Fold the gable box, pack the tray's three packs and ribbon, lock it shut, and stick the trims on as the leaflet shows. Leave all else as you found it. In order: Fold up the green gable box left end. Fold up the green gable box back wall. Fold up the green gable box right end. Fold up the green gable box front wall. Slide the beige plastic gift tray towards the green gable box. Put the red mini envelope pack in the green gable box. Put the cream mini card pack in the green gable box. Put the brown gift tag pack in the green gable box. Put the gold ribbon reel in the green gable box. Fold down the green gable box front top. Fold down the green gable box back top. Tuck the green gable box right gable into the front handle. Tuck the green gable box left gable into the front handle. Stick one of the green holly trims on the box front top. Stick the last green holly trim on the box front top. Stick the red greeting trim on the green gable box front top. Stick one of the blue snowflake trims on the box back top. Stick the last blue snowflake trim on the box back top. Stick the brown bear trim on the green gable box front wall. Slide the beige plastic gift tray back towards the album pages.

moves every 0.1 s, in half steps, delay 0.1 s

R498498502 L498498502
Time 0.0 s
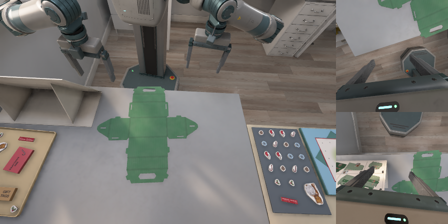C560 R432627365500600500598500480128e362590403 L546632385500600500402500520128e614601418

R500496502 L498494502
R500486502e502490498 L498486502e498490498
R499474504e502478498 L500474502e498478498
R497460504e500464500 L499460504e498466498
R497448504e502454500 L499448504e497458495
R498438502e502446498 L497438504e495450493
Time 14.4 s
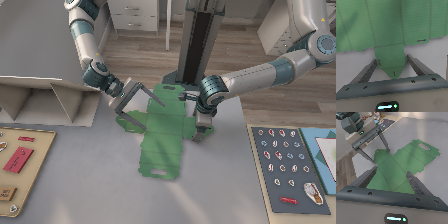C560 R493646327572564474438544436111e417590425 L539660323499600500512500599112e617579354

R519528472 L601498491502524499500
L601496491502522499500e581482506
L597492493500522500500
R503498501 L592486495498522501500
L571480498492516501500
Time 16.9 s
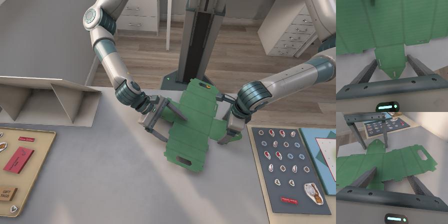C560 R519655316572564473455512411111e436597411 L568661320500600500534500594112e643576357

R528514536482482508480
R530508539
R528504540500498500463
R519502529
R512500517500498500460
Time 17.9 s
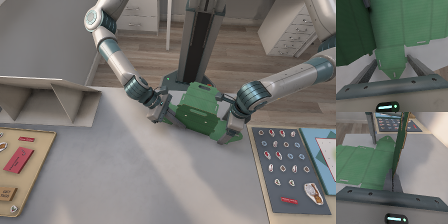C560 R525658324572564473465500406001e434600415 L568661320500600500534500594112e643576357

R501498502 L501500502
R501500502 L501498502
R501502502 L501494502
hold
hold
hold
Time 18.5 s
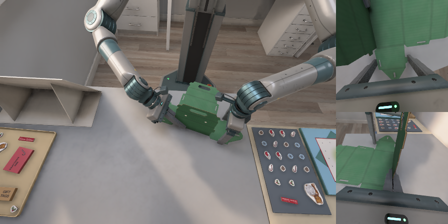C560 R525658324572564473465500406001e434600415 L568661320500600500534500594112e643576357

hold
L501496502500500500514
L501498502500500500512
hold
hold
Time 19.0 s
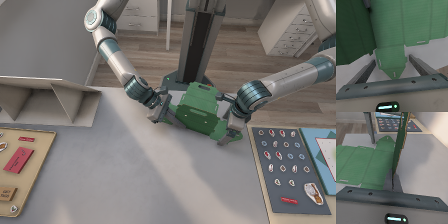C560 R525658324572564474465500406001e434600415 L568661320500600500534500594124e643576357

L501498502
R499500503498500494500 L503496503
R499498503496500491500 L508494503
R499496503494500487500 L508494503
R499496503494500487500
hold
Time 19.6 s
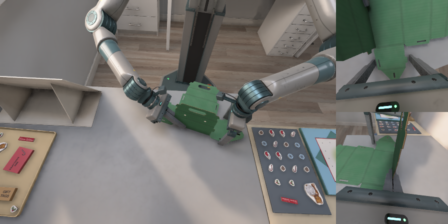C560 R525658324574561473465500406001e434602416 L569660321500600500534500594124e644576357

R499500503498500494500 L501498502500502500486
hold
hold
hold
L499498503501500502500
R500506500503500507500 L492484506505500511497
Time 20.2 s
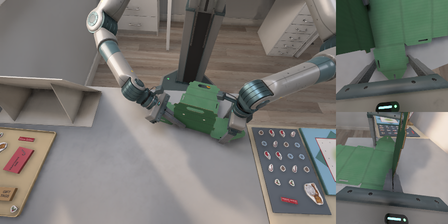C560 R525657324577558472466500406001e435603418 L569660321500600500535500594112e644576357

R501510502505500517500 L481466511508500525500
L467452514513500536500
R503508501503502512500 L457446516513502540500e536496513
L451450519512502543507
L446452521512504543500
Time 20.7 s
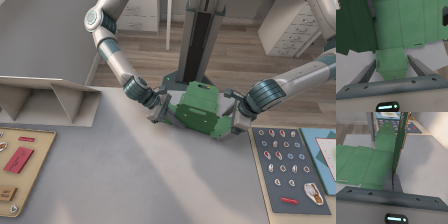C560 R525658324573563473466500406001e434600415 L565655322485599507533499594113e649576359

L445462524511504536500
L447470523510504528500
L450480521
L458488518
L471492513
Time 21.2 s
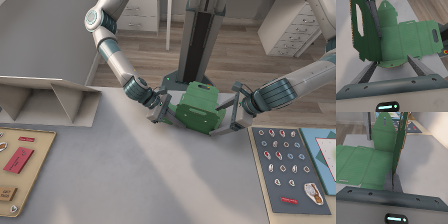C560 R525658324573563474466500406001e434600415 L555648326464592514534499594113e652578361

L482494510500500504500
hold
hold
hold
L491496504501502502516
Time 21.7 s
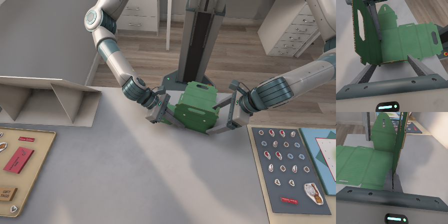C560 R524658324573563474467500406001e434600415 L553647327463592514534500594112e651578361

hold
hold
L501500502
L499498503
L483490507496500491500
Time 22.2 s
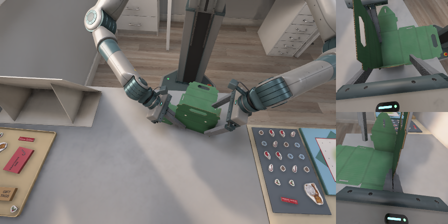C560 R525658324572564473466500406001e434600415 L551647327462591514535500594128e650578360

L465482509493500483500
L443478499490500478500
L435482480490500478472
L435486461493500483500
L447492453496500491460
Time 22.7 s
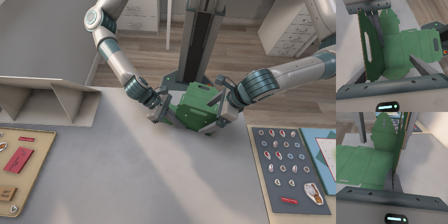C560 R525658324572564473465499406001e434600415 L544645327471595511535500594114e640575356

R499498507 L466498462498500496470
R496492511 L485498480499498498460
L496498495500500500460
L499496503498500501460e494494496
hold
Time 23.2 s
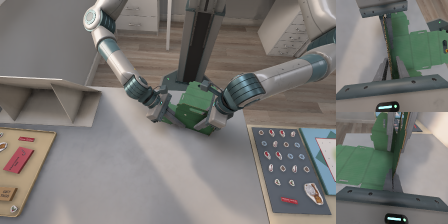C560 R524658325572564473465500406001e433600415 L537644320476597510535499594030e629573353

hold
L503498501500500500500
R501496502500500500521
hold
L501498502
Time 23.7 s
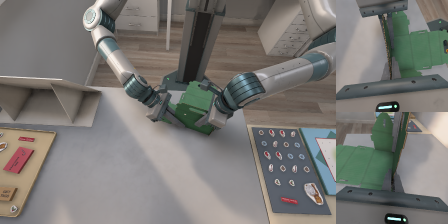C560 R524657325572564473465500406021e433600415 L537644320475597509535500594001e629573352

hold
R497498503
R481494511
R459486520
R428478531
R406472540
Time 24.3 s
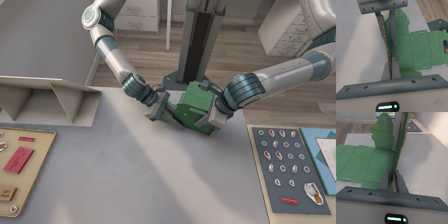C560 R520656327572564473465500406022e429598419 L537644320475596509535500594001e629573352

R393476555
R391482566500498500495
R394492576
R398496581500500500490
R401502584
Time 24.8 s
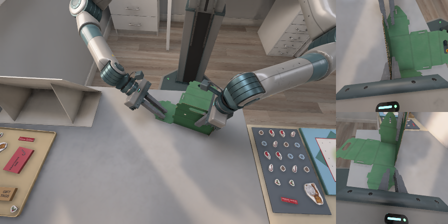C560 R501653337572564473465499406017e417594431 L536644320475597509535500594001e629573352

R407502582500500500497 L501496502
R419500570 L501480502
R437500556502498499495 L503458501
R462498534 L503434501
L503418501
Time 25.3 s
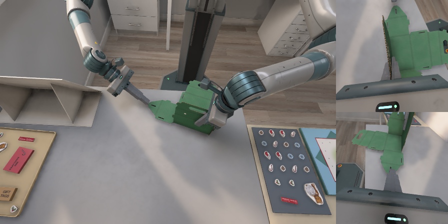C560 R482653352571564473465499406000e406589449 L536641321476597509535500594001e629572352

R496500506500500500500 L503420501
R505498502 L503430501
R525496493 L503456503
R548484486 L501476502
R549450483 L503492501
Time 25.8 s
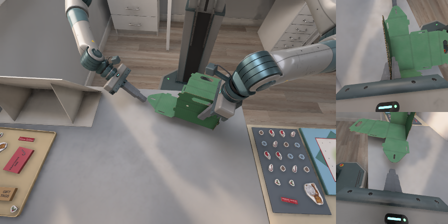C560 R480653354572564473465500406000e405588450 L536627320475597509535500594001e630565350

R538412488
R532384488
R539378490e488454468
R559390481
R580410474
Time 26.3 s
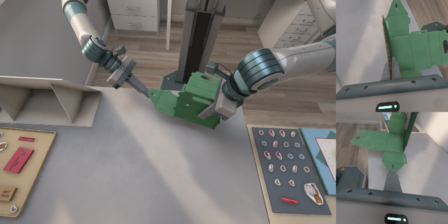C560 R489637351572564473465500406000e404583445 L536626320476597509535500594001e630564350

R597448467
R605482466
R599504466
R588512471
R569514479
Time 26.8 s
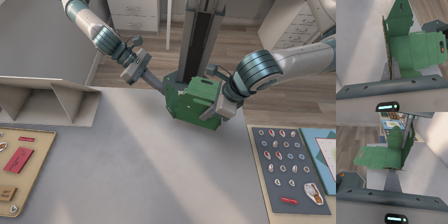C560 R506626344572564473466500406000e409583432 L538628320478597507534500594002e630564350

R550504485
R529498492
hold
hold
hold
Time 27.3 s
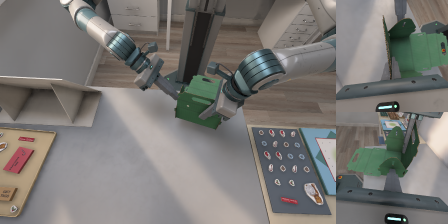C560 R516628341572565473465500406000e415586426 L537626320476597509535500594001e630564350

R486500513
R470504526 L500498504501496502500
R461520536 L518498505501488502500
R469534539 L541498504500478500500
R495550533500498500500 L561498504499470498500
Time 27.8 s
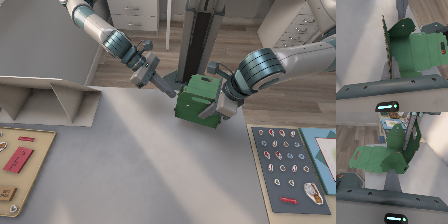C560 R511630344572564473465500406000e412585430 L538626320475596509532500595001e631564350

R519560524 L569498503499464498500e565494514
R534568518 L573498503501462497500e568492516
R539570514 L572498501502462499500e567496519
R539570514500498500500 L573498503500462500500
R540568513 L573498503500462500500
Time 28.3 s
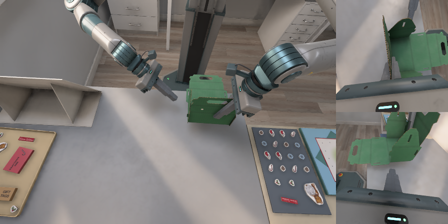C560 R515643349572564474466500406000e414591433 L552626321475597502507500600001e645564354

R543566514e531534491 L574498505500462500500
R549560514 L573498503500462500500
R563548510 L569498503501464502500
R581532506 L561502504501468502500
R586518502 L543522503501478502500
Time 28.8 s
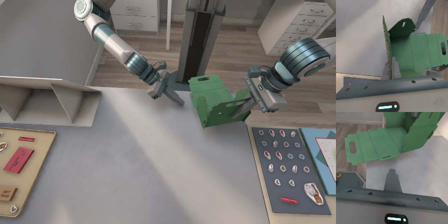C560 R525655351572564475467500406000e420599432 L566626321475597495480500598001e659564359

R581506500 L523548503
R559484490 L507572501
R540462481 L499582503
R547448478 L494572502
R568448486 L493556503
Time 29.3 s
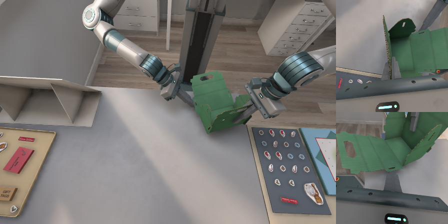C560 R538654349572565475467500406000e428603426 L571638321476597494474500597001e664569363

R588454497 L496534502
R593460503
R580472503
R559482496
R540488492
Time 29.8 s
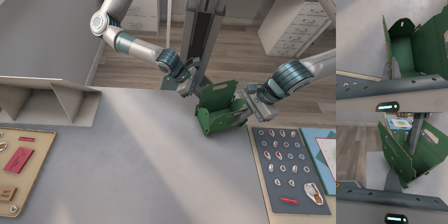C560 R555646348572565475467500406000e438605417 L570643321473596493473500596001e664573365

R529492487
R518494490
hold
hold
hold
R479494516
